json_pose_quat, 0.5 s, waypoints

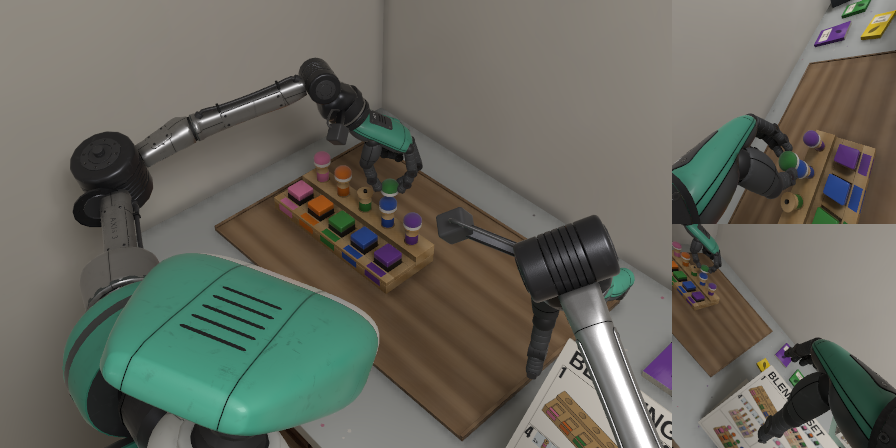R 418 -112 360, 0 -1 -100, 91 42 0, 96, tips 15 -12 123, 21 106 124, 4 106 125, -13 107 122, -28 104 102. L 575 370 143, 1 -1 -100, -87 50 -1, 22, tips 16 -29 124, 24 -66 125, 6 -66 125, -10 -42 56, -22 -42 51. Base. Camera -60 -443 1009, 40 61 -68, 83 -56 -2
{"right": {"position": [0.418, -0.112, 0.360], "rotation": [0.002, 0.540, 0.841, -0.002], "gripper": 0.096, "thumb": [0.015, -0.012, 0.123], "index": [0.021, 0.106, 0.124], "middle": [0.004, 0.106, 0.125], "ring": [-0.013, 0.107, 0.122], "little": [-0.028, 0.104, 0.102]}, "left": {"position": [0.575, 0.370, 0.143], "rotation": [0.000, 0.500, -0.866, 0.006], "gripper": 0.022, "thumb": [0.016, -0.029, 0.124], "index": [0.024, -0.066, 0.125], "middle": [0.006, -0.066, 0.125], "ring": [-0.010, -0.042, 0.056], "little": [-0.022, -0.042, 0.051]}, "base": [0.000, 0.000, 0.000]}

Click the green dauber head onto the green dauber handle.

{"left": {"position": [0.571, 0.430, 0.119], "rotation": [0.000, 0.500, -0.866, 0.003], "gripper": 0.007, "thumb": [0.017, -0.047, 0.118], "index": [0.023, -0.056, 0.122], "middle": [0.006, -0.056, 0.121], "ring": [-0.010, -0.043, 0.056], "little": [-0.021, -0.041, 0.052]}}
